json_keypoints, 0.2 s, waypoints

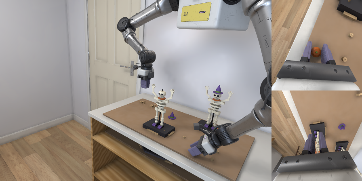R 215 -211 1052, 1 -1 -100, -86 -52 0, 16. L 99 161 837, 48 -52 -71, -74 -68 0, 30. Base. Camera 623 754 1366, -32 -89 -32, -94 32 5
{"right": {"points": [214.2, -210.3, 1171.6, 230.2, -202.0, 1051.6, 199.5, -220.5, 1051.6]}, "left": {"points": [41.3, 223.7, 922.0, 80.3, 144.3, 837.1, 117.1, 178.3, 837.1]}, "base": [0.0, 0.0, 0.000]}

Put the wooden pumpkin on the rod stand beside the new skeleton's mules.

{"right": {"points": [194.4, -209.9, 1167.6, 210.0, -200.7, 1047.6, 180.3, -220.8, 1047.6]}, "left": {"points": [42.2, 221.1, 939.0, 92.2, 151.8, 854.1, 107.0, 165.4, 854.1]}, "base": [0.1, -0.1, 0.000]}
